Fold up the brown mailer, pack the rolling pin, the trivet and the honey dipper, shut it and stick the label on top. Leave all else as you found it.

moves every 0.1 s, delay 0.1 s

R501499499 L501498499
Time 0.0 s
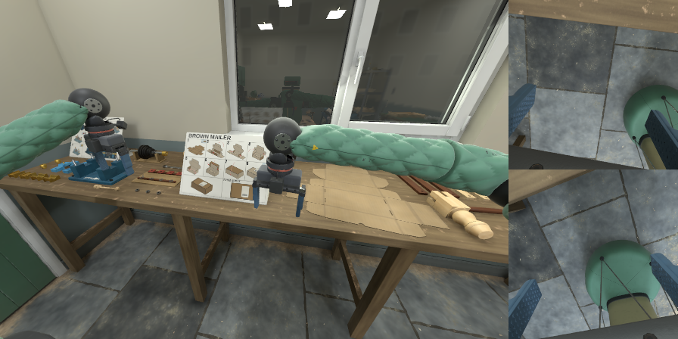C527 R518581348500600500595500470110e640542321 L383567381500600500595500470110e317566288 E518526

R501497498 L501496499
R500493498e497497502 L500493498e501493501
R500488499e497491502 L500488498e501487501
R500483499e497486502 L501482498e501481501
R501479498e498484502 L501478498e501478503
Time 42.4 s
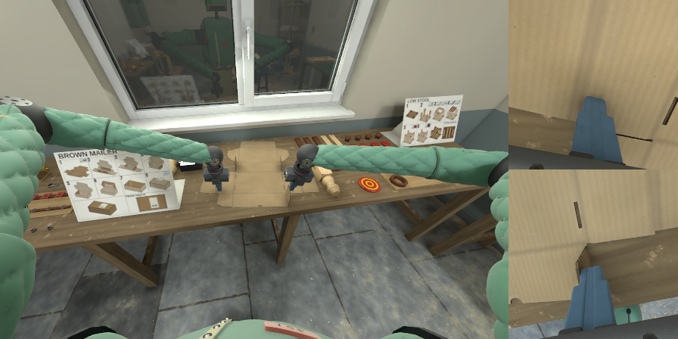C543 R543651380485599509599514506000e663569322 L457665390500600500600500502000e360547341 E500543

R470517498494502508500
R474523498494501507500
R482522499496501505500
R490517499
R496513499500500500500
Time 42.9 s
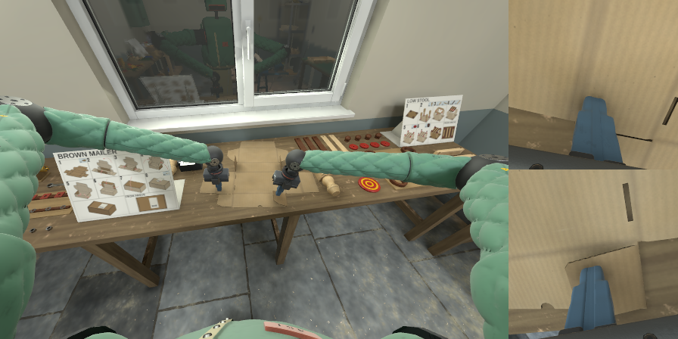C543 R529662379474597500597526501000e655578328 L457666390499600500600501502000e360547340 E500543

R499510499
hold
hold
R500505499 L501498498
Re497501503 L500490496
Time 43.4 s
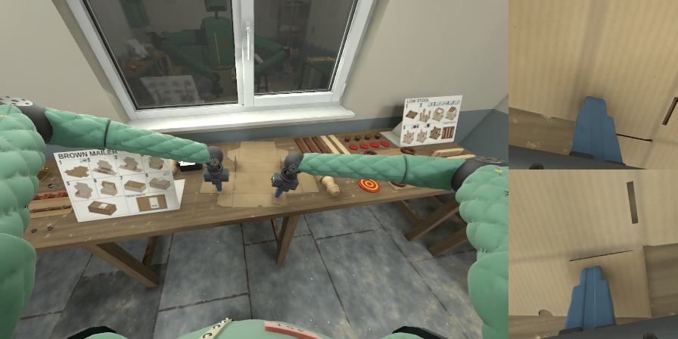C543 R529664380475597500597525501000e654580329 L457666390499600500600501502000e360547341 E500543

L495488486500503500500
L491493476500506500500
L490500473500506499500e489502491
L491505477500505500500e492502494
L494508486e498505499
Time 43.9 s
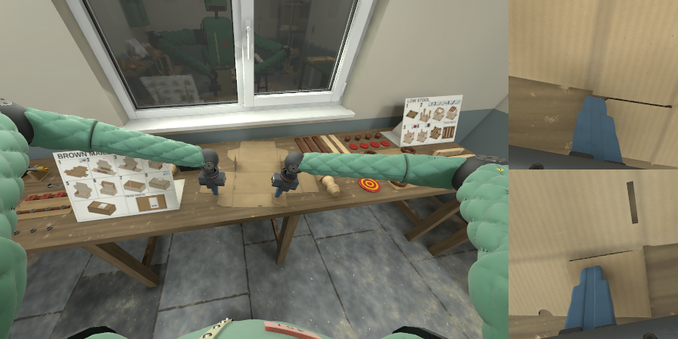C543 R529664379475597500597525501000e654579329 L454663380500600500600500494000e355545336 E500543

L499509495e504507504
R501505499 L508506499e509508508
L513501500501500500500e512506510
L511499500508500499500e506502505
L508494500514500499500
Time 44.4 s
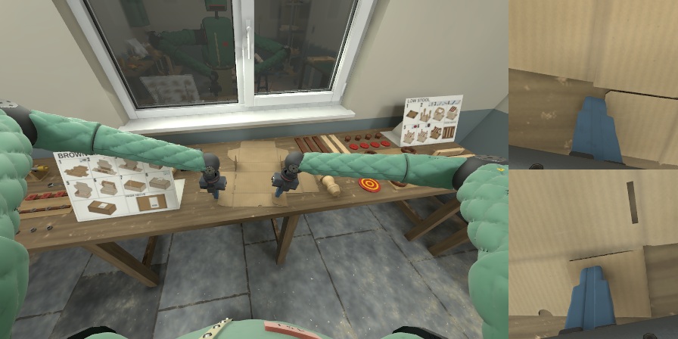C543 R529664379475597500597525501000e655580329 L456666378499600502600501493000e356546337 E500543

L511482498512500496500
L517471498506500493500
L524469499501500492500e499493499
L530474499498500491500e506494505
L537483499496499491500e513502511
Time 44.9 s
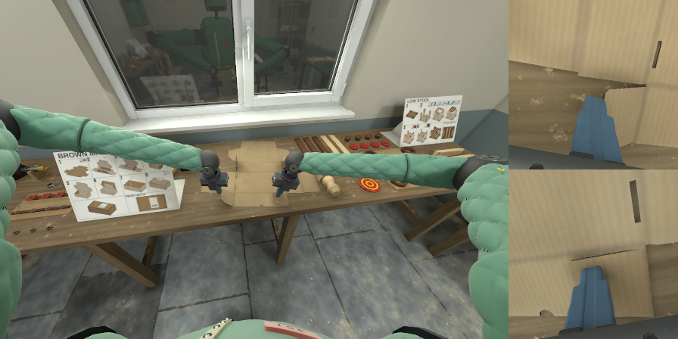C543 R530664380476597500597524501000e655579329 L462654379506599515600495494000e353542334 E500543

L539493500494498492500e518506516
L537501500494498492500e519513516
L533508499494498492500e518517515
L529517498493498492500e517523514
L525522499494498492500e516526513
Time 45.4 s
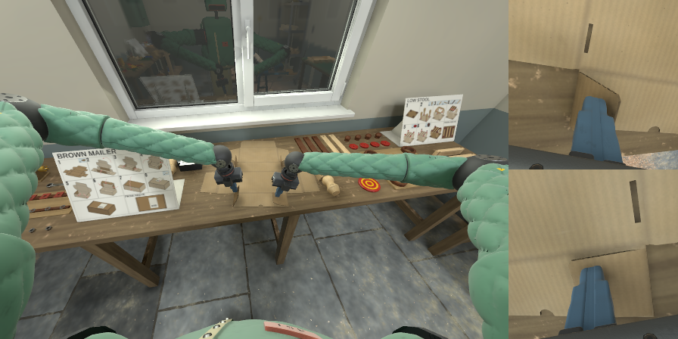C543 R529664380475597500597525501000e654579329 L481654378520598505598480499000e360545340 E500543

L516523499496499495500e512522509
L509518499
R497503498 L504510499
R496501497 L500506498
R491501495 L493503496
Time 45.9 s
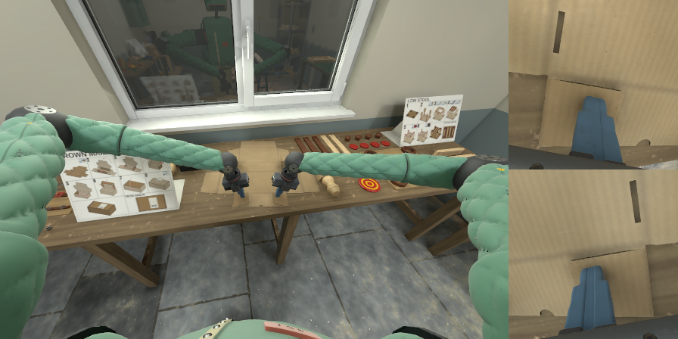C543 R529664379475597500597525501000e654579329 L488664378525597500597475502000e366554344 E500543

R486501492 L487502493
R483501491 L484502491
R484501492 L486502492
R490501494 L491503495
hold
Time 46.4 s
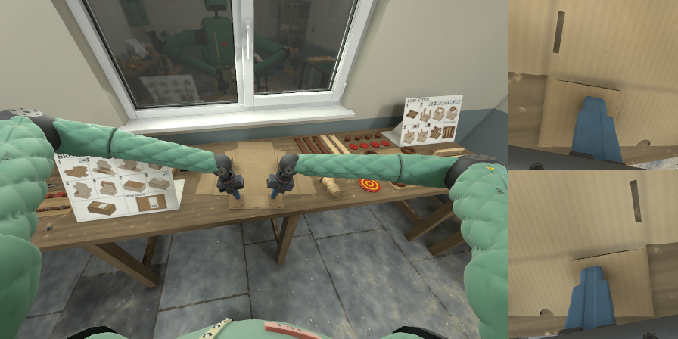C543 R523663376475597500597525501000e651580331 L482664376526597500597474502000e361554341 E500543

L500503498500500500500
hold
R501498498500500499500 L497499498500500501500
R514480498500500493500e502484503 L484481498500500507500e500482501
R530460499500500487500e505467503 L468461498500500514500e497463496
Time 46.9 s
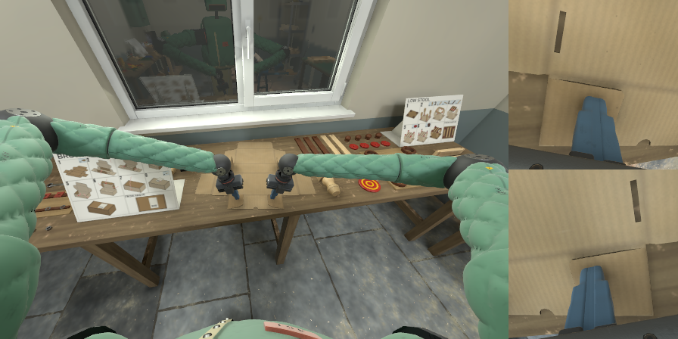C543 R524663376477597500597523501000e651580331 L480663375524597500597476501000e360554340 E500543

R540450499500500484500 L459450497500500517500e494456493
R541454496502500483540 L459454500500500517540
R523473489514500489540 L478468516500500511540
R504491481527500495540 L498483534499500505540
R494500478531500499540 L508495541499500502540e524500518
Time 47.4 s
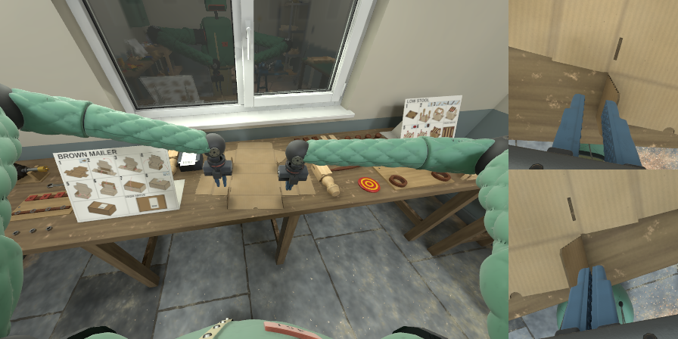C543 R540644374500599514600500501012e657565330 L465643380501600501600499501030e357535337 E500543

R491500477533500500521 L509500544500500501540e526503519
R491499476533500500500 L507502542501500500540e523508517
R491497476531500500500e492521503 L505504538501500500520e521511515
R493497482522500500500e492512506 L503503526e517510512
R496498492e495503505
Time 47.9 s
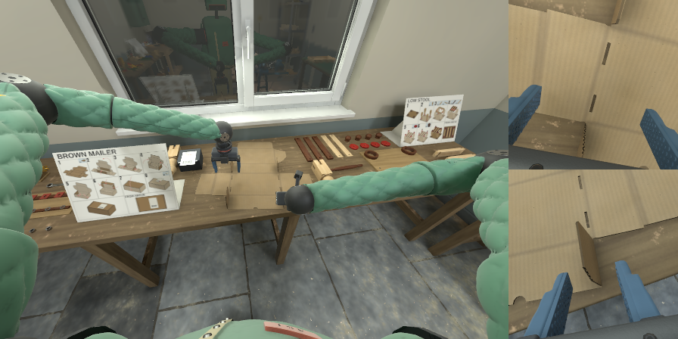C543 R535644361500575566600499501044e657573327 L469644402500600500600500501100e368536344 E500543

R498499499502500500500 L499499500
hold
R500499499
hold
hold
hold
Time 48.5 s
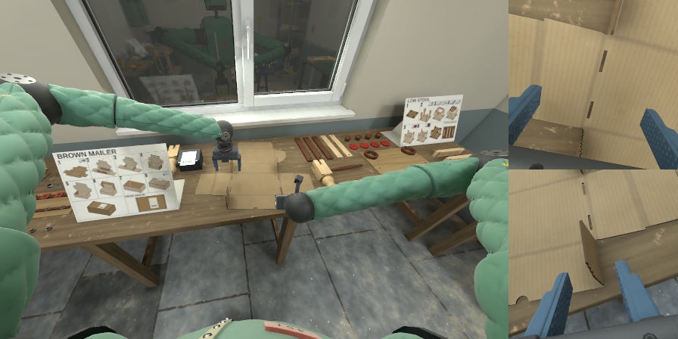C543 R535644361500572569600499501044e656574328 L469644403500600500600500501100e369536345 E500543

L499498498
hold
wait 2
L501514500
L503530501
L503538502e516525512
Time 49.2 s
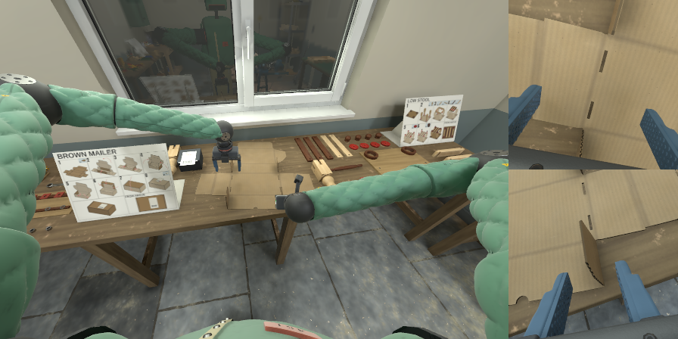C543 R535644361500572569600499501044e656574328 L469646404500600500600500501100e369538346 E500543

R500500501 L503535502e516522511
R500506505 L502527500
R500512511 L500519498
R501514514 L499512499
R501515515 L500509499
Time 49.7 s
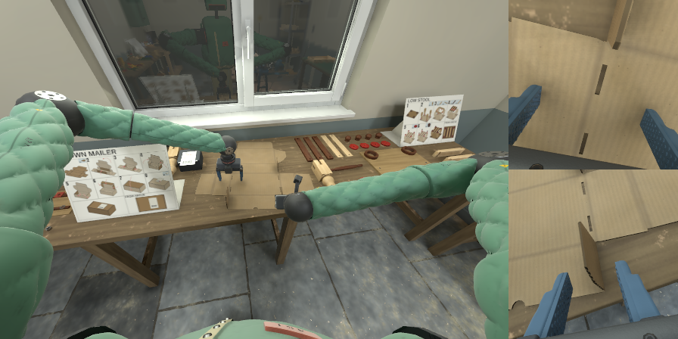C543 R535647363500572569600499501044e656576327 L470663404500600500600500501100e374547349 E500543

R501515515501500501500e498504501 L500507499
R501514514e497503502 L499508499
R501509508 L499509499
hold
R499499501
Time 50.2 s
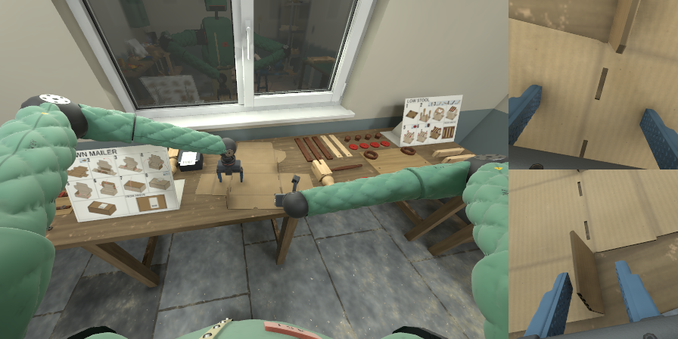C543 R536655371499572570600500501044e656578328 L470665405500600501600500501099e374549350 E500543

R499499501500500500460
R499498500500500500460
R499498499500500500464
hold
hold
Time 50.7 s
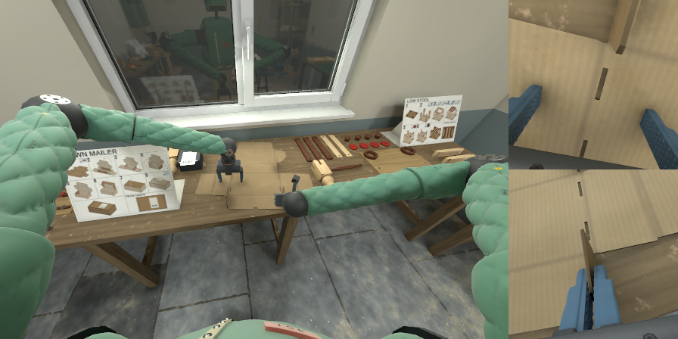C543 R536655372499572570600500501002e656578328 L470665405500600500600500501099e374549350 E500543

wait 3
R498499499
hold
hold
R499496503492500500500
R499494506484500500500
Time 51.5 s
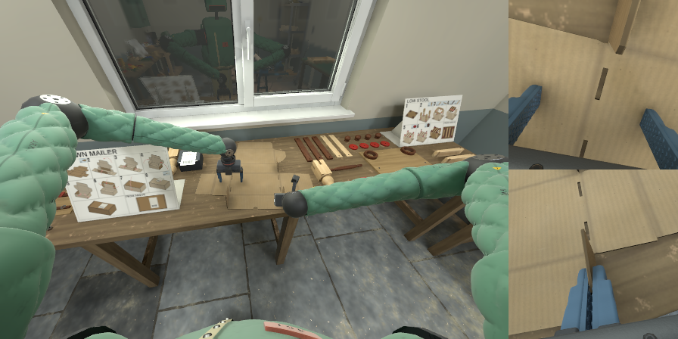C543 R535654372500572569600500501002e655578329 L470665405500600500600500501099e374549350 E500543

R499493508481500500500e498478507
R499494508482500501500e496481507
R499494509482500501500e495484507
R499495510481500500500e493486509
R498495510481500500500e491489510
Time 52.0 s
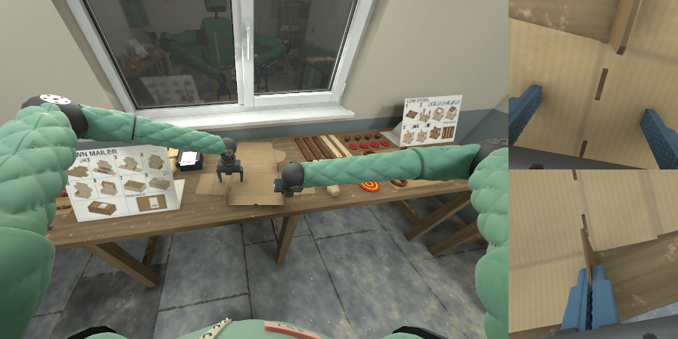C543 R536652376500592539600500501002e655568332 L470665406500600500600500502099e374549350 E500543

R498496510482500501500e489493510
R498497510483501501500e490494510
R498497511482501501500
R498498511482501501500
R498499511483501501500
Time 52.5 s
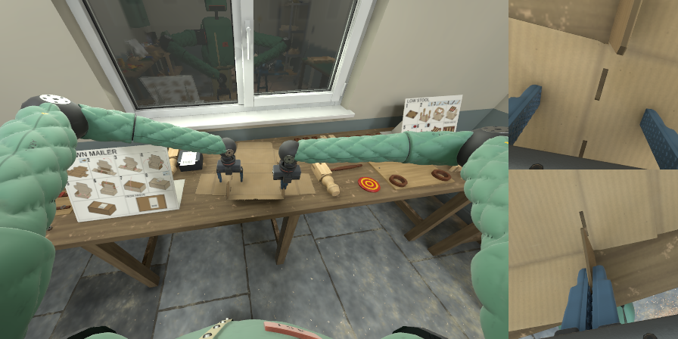C543 R535650381500600502600499502002e649562337 L470665405500600501600500503100e374549350 E500543

R498501511483501500500
R498502511483500500500
R498503511483501501500
R499504511483501501500
R499505511484501500500
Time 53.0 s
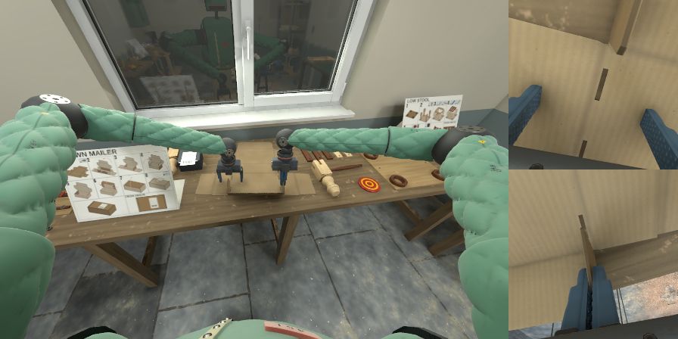C543 R535651387501594466600500501002e641565343 L470665405500600501600500502100e374549350 E500543

R498506510484500500500e473512516
R498507510484500500500
R499507509484501500500 L499509497501501500500
R499508508484501500500 L499508497507501500500
R499508507485501500500 L499508497514501501500e500500500
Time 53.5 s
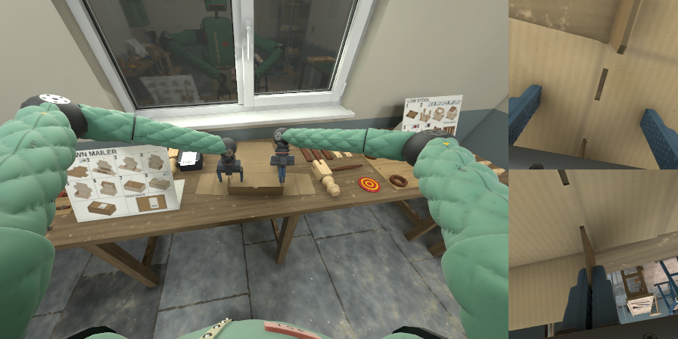C543 R535653392501576435600500502002e629572349 L471665405500600503600500502100e374549350 E500543

R498506504492501500500 L499507497518501501500e498500499
L499507497518502500500e498503499
L499507496517502500500
L500508496515501501500
L500508496509501500500
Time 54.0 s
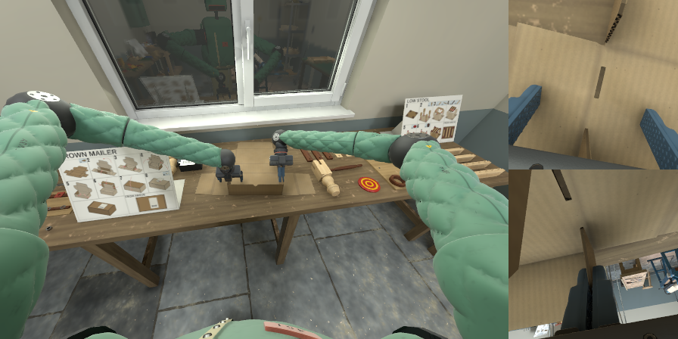C543 R535654393501567426600500502002e622576352 L470665405500594535600500502100e370546348 E500543

L499509496504501500500
hold
hold
R499502500503501500540
hold
hold
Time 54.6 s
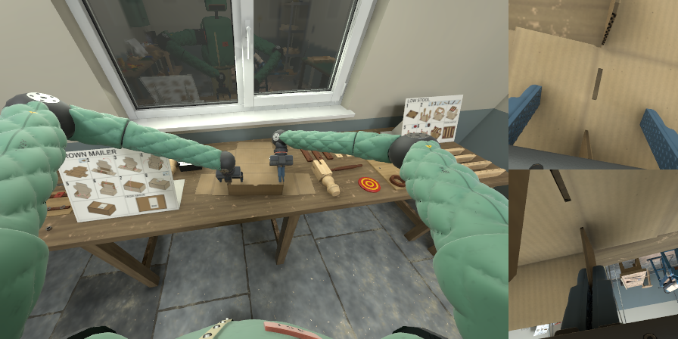C543 R535654393502567426600500502002e622576352 L471664405500592538600500501100e370547347 E500543

hold
hold
hold
R500494508500500500500
R500485525499500500500
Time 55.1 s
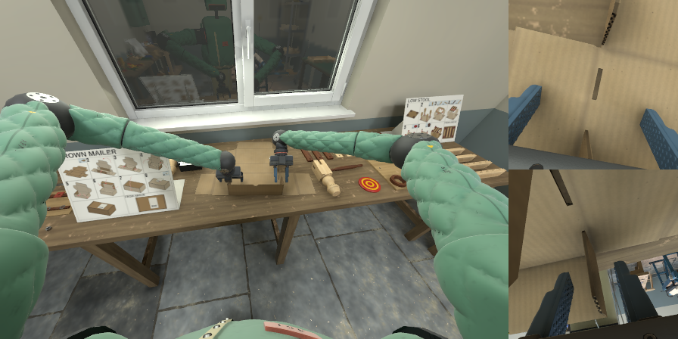C543 R535655393501568427600500501042e623576351 L471664405500592538600500501100e370547346 E500543

R499482539498500500500e466496516
R499486544497500500500e456490520
R499493544e449491522
R500499545498500500500e443502519
R500505543e438514517
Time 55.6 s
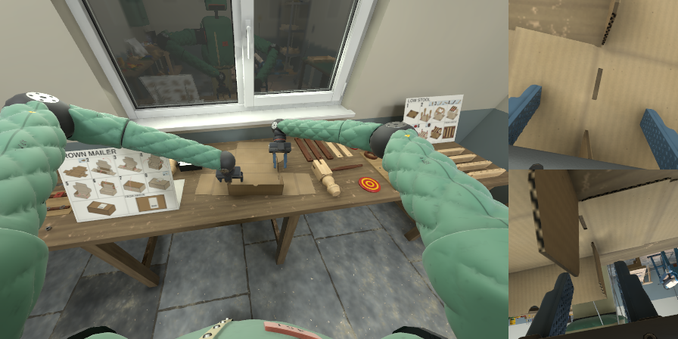C543 R535649415500565424600500501042e608571358 L471664404500593538600500501100e370547346 E500543

R500511537499500499500e435518513
R500513531499499499500e427512513
R500508519e441508509
hold
R502498499501500500500
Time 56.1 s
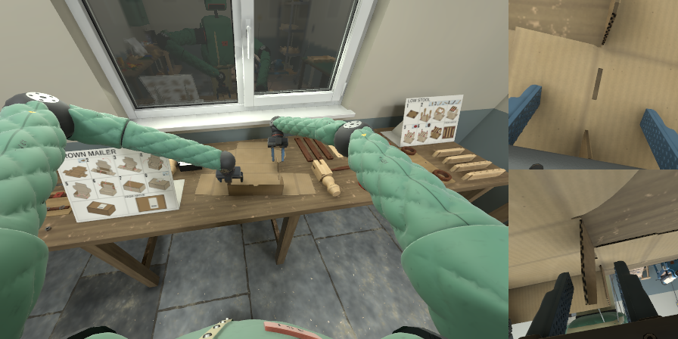C543 R535654432501563422600500501042e582574364 L471664404500593538600500501100e370547346 E500543

R502499498500500500460
R501499498500500500460
R500499498500500500460
R501499498501500500464
hold
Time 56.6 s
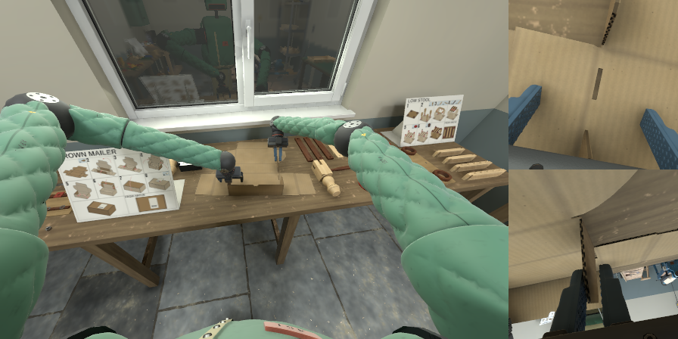C543 R535654432501563422600500501004e582573364 L471665404500593538600500501100e370547346 E500543

R500499498500500500500
hold
hold
R500496495508500500500
R500494492515500500500
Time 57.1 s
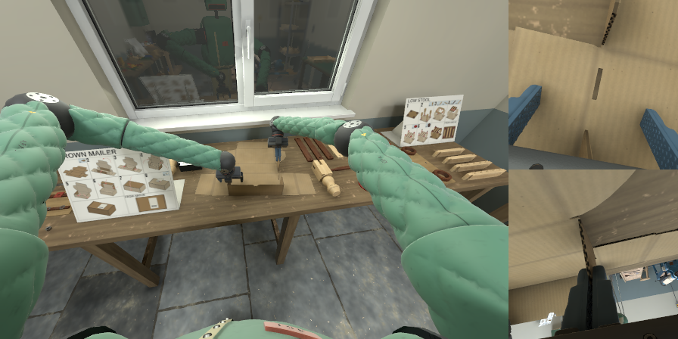C543 R535654432502564423600499501002e582573364 L471665404500593538600500501100e370547346 E500543

R501493490518500501500
R500493490518500501500e531479494
R500494490517500501500e528481493
R499494490517500501500e525482493
R499495489518500501500
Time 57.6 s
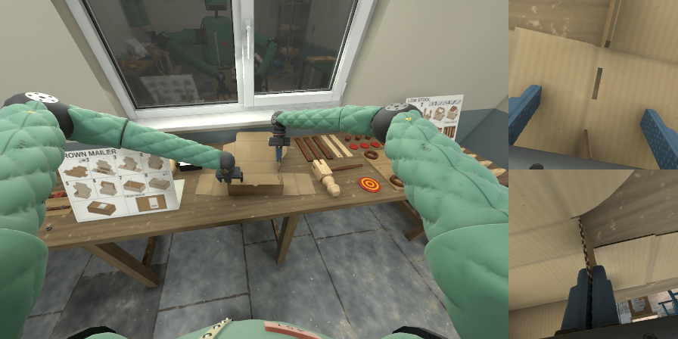C543 R535650428501586449600499501002e604558361 L471664404500593538600500500100e369547346 E500543

R500495489518500501500
R500496488518500501500
R500496488518500501500
R499497488517500501500e518489491
R499498488517500500500e515491492
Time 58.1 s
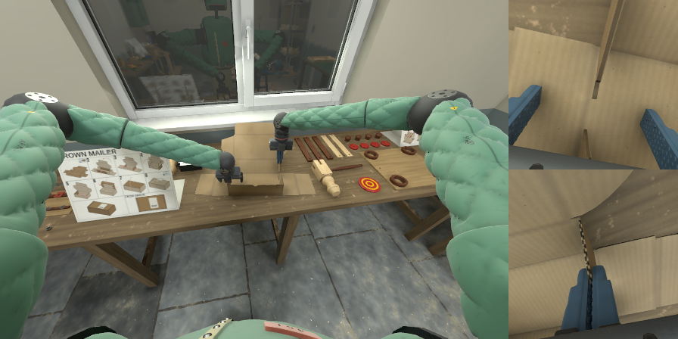C543 R535649422501598482600500501002e621547354 L471664404500593538600500500100e369547346 E500543

R499499488517500500500e514492492
R500500488517499501500e512493493
R500500488517499501500
R500501488517500500500
R499502489516500500500
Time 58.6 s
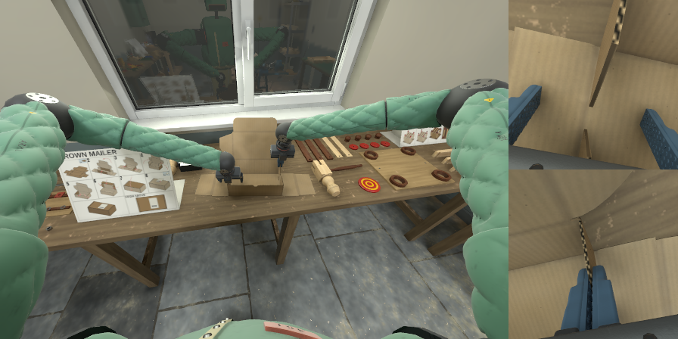C543 R535649417500599517600500501002e631540349 L471665404500593538600500500100e369547347 E500543

R499503489516499500500
R500504488516499501500
R500505488516499501500e506511497
R500506489515500500500e503514499
R499507490515500500500e504518499
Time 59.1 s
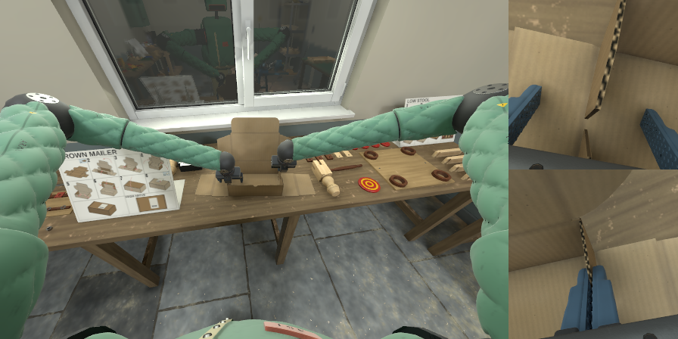C543 R535651412500587549600500501002e638541345 L471665404500593538600500500100e369547347 E500543

R499508490515499500500e503524499
R500508491514499500500e503523499 L499508499
R500506494508500500500 L499506499
R499503497501500500500 L499504499504499500460
L499504499504499500460
